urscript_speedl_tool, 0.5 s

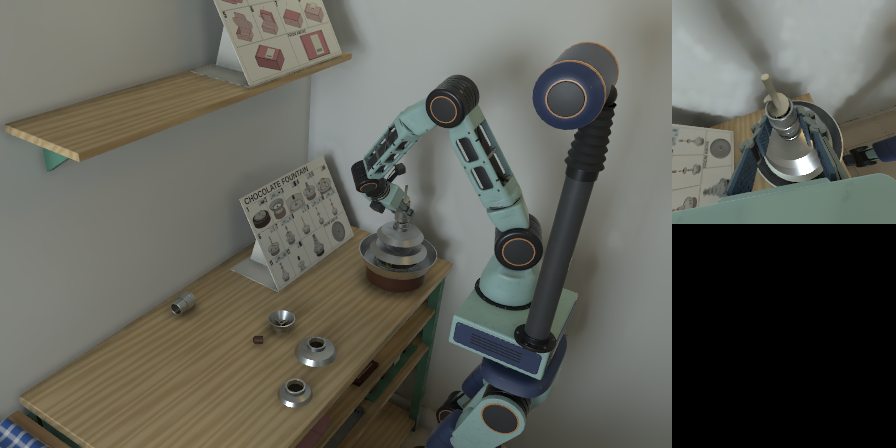R 248 875 1623, 46 66 59, 79 0 -61, 45. Base. Camera 1897, 3 50 87, 100 -6 0

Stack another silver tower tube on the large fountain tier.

speedl(in_tool([-0.004, 0.000, 0.007, 0.00, 0.00, 0.00]), a=5)
rq_move(193)
set_base([0.000, 0.000, 0.000])
